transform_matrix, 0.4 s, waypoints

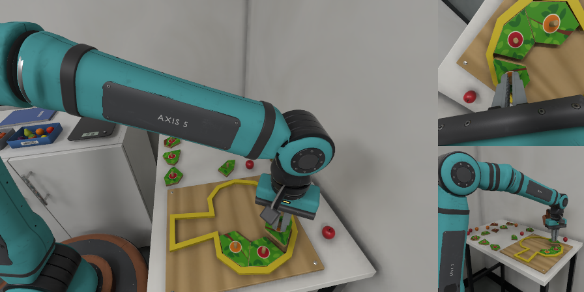R 564 -393 52, 0 0 -100, -49 87 0, 6. Base. Camera 299 -536 483, 48 64 -60, 78 -62 -4
matrix: -0.869 -0.494 0.002 0.564 -0.494 0.869 0.004 -0.393 -0.004 0.003 -1.000 0.052; gripper: 0.006
base: 0.000 0.000 0.000

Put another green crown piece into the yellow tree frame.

matrix: -0.870 -0.493 0.000 0.563 -0.493 0.870 0.000 -0.396 0.000 0.000 -1.000 0.041; gripper: 0.000
